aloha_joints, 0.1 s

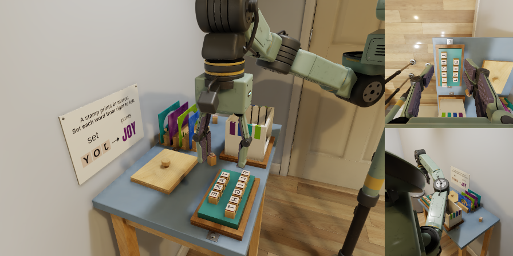R joints -54 111 -85 48 -76 108 -1, 337 628 177, -1 0 -100, 96 28 -1, 61. Torso joints 553. Base. Camera 118 951 420, 60 -67 -44, -75 -66 -3
[-0.938, 1.945, -1.483, 0.845, -1.331, 1.877, -0.019, 0.51, 0.553, 0.000, 0.000, 0.000]

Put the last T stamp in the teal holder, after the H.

[-0.943, 1.951, -1.486, 0.841, -1.334, 1.881, -0.020, 0.84, 0.553, 0.000, 0.000, 0.000]
